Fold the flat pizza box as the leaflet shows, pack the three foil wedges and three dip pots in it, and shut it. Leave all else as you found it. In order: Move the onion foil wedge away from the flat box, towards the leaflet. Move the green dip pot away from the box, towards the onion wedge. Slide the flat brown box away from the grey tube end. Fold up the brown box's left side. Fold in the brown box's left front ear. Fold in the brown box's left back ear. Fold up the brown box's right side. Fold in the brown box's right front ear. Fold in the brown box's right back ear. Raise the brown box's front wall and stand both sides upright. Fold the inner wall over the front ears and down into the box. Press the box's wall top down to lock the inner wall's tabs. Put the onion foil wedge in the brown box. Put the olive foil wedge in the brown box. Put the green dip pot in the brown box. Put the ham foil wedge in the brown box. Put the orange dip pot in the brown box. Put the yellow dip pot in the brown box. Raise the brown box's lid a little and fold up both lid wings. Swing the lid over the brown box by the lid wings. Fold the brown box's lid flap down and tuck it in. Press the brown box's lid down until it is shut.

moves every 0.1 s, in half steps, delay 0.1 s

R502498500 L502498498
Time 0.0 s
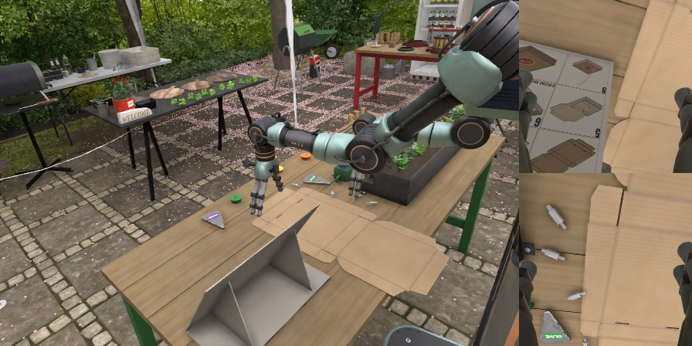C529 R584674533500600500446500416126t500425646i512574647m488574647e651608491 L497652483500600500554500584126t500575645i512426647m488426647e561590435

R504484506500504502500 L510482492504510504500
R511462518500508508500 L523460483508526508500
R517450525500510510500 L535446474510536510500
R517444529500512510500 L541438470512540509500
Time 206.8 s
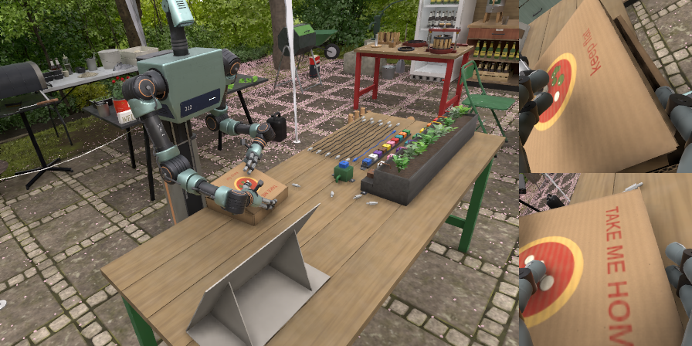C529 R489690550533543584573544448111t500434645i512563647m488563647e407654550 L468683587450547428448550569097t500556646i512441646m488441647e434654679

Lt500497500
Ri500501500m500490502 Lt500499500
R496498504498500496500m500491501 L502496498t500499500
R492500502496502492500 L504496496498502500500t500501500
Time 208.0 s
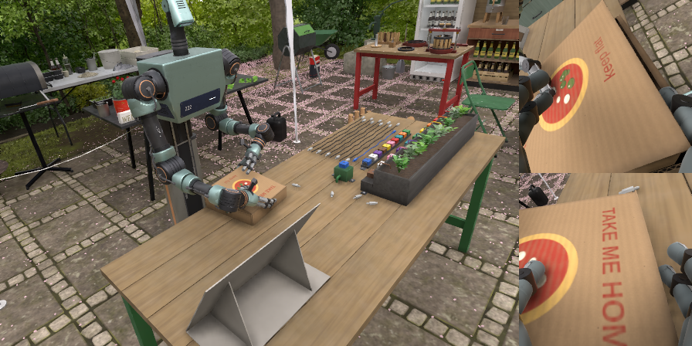C529 R487692551542546579578526443110t500433645i512564647m488558648e400656554 L466683589449547428449551569101t500560645i512441646m488441647e433653680

R492512504489500484500m500503499 L481472513t500501500
R494510504491500488500m500504499 L484468511t500501500
R496506504494500492500m500504499 L490476508
R496506502m500504499 L494488504
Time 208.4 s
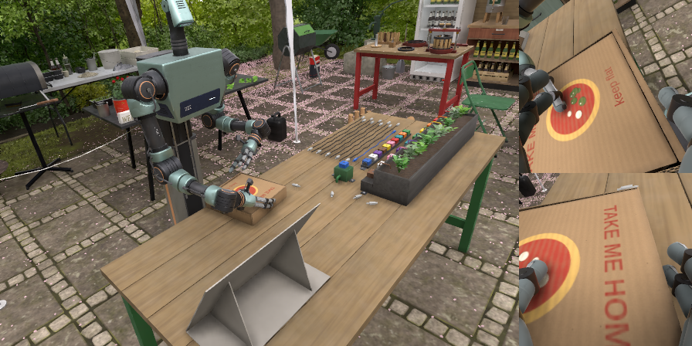C529 R486694552547547575581513442110t500435646i512564647m488561647e397657556 L462678591449547428449551569101t500560646i512441646m488441647e429651682

hold
hold
R502486498502502504500 L523480515502500502500
R504464490507502512500 L545462530502500504500
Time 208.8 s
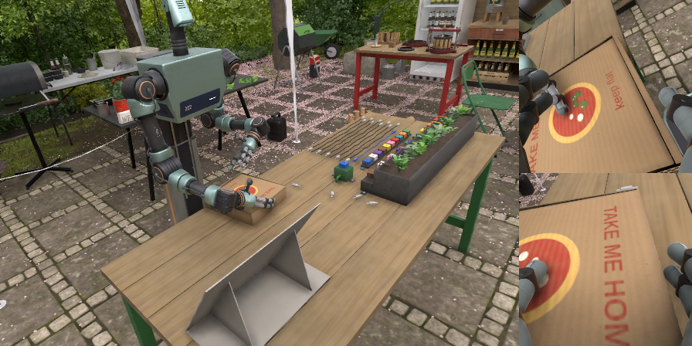C529 R486694552547546575581512442112t500435646i512564647m488564647e397658556 L462676591449547428449551569102t500560646i512441646m488441647e429651682

R495446480504502510500t500499500 L554456538502500504500
R477442471 L554456538502500504500
R456440460500500498500 L550456534502500504500
R440436449498498494500 L547456532502500504500
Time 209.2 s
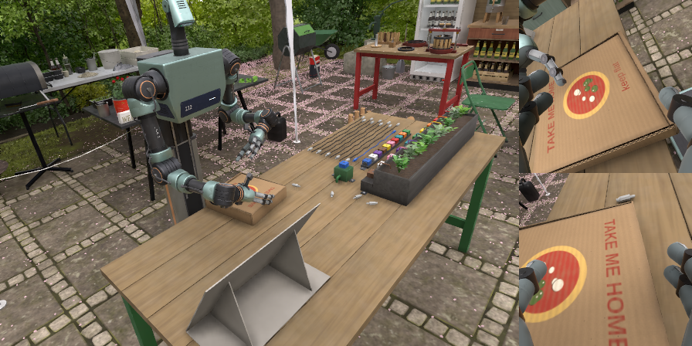C529 R485684547545547576579519441112t500435646i512564647m488564646e396657552 L473668599448547429448548571102t500560646i512441646m488441647e453649700

R434436445496498492500 L550456534
R436440449496498492500 L548460534500500502500
R440442453498498494500 L545462532502500504500
R448446456498500494500 L541466530
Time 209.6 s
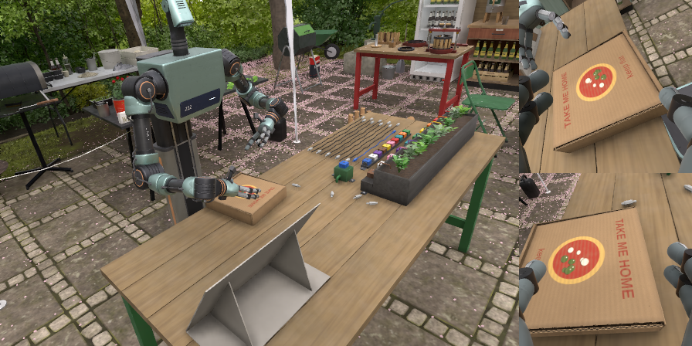C529 R471671536546548575580514442113t500434646i512564647m488564646e381654539 L484658606446547430447546571102t500560646i512441646m488441647e480631718

R458458466498500494500 L533472523500500502500
R477478483 L515486511
R492494496 L502494504
L498498502500500500500
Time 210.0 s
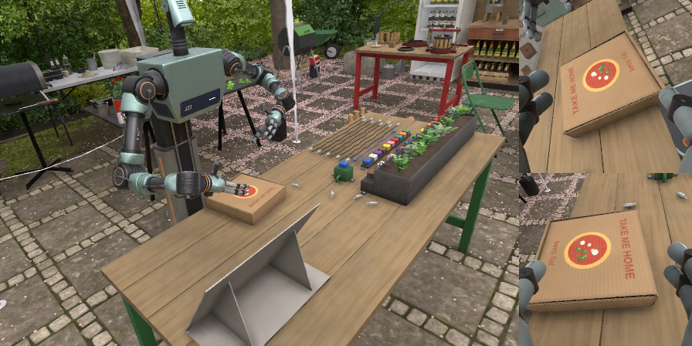C529 R463662529548547574581510442113t500434646i512564647m488564646e370648530 L492653610445547431446544572102t500560646i512441646m488441647e496611724

hold
hold
hold
hold
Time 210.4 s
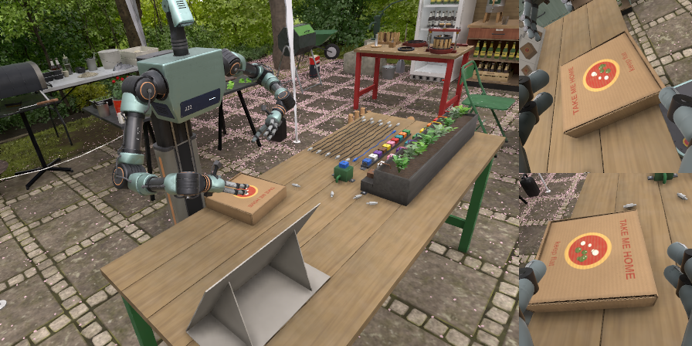C529 R463662529548547574581510442113t500434646i512564647m488564646e370648530 L492653610445547431446544572102t500560646i512441646m488441647e496610724

hold
hold
hold
hold
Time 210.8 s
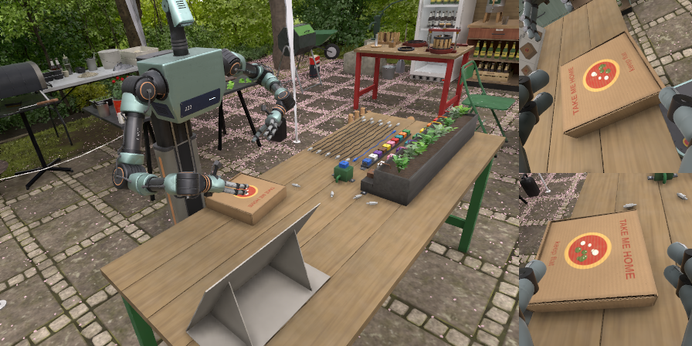C529 R463662529548547574581510442113t500434646i512564647m488564646e370648530 L492653610445547431446544572102t500560646i512441646m488441647e496611724

hold
hold
hold
hold
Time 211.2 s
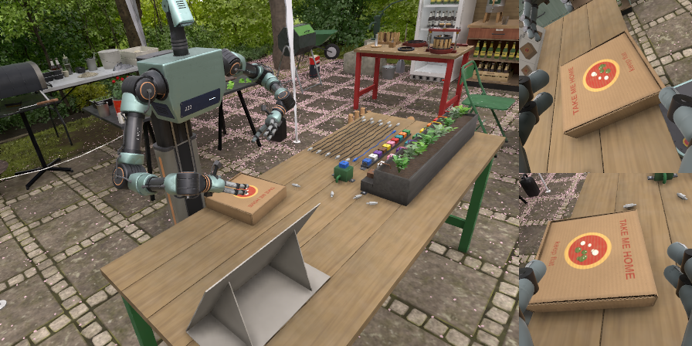C529 R463662529548547574581510442113t500434646i512564647m488564646e370648530 L492653610445547431446544572102t500560646i512441646m488441647e496611724

done
